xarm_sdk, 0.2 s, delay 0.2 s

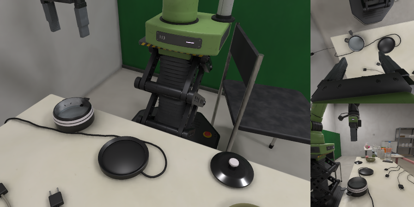R 397 -187 919, 0 1 -100, 0 100 1, 94. Camera 838 277 1116, -73 -33 -60, -42 91 2
arm.set_servo_cartesian([397.4, -187.5, 919.4, 179.4, 0.0, -180.0])
arm.set_gripper_position(850)

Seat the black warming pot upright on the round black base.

arm.set_servo_cartesian([406.5, -199.6, 838.1, 173.4, -0.1, -179.9])
arm.set_gripper_position(381)
